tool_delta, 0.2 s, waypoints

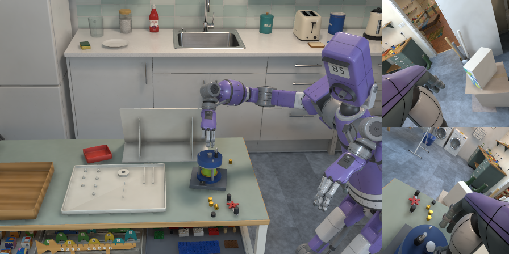R 100 970 1701, 0 100 -1, -9 -1 -100, 33, tips 15 23 124, 24 71 125, 6 71 125, -10 40 66. L 413 772 1051, 0 100 0, 83 0 56, 96, tips 15 12 123, 21 -106 124, 4 -106 125, -13 -107 122. Base. Camera 1169, 1 47 88, 100 -2 0

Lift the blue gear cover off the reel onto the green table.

R499500520501499500495t501506499i499498500m500498499r500500499 L500500500 B500500500
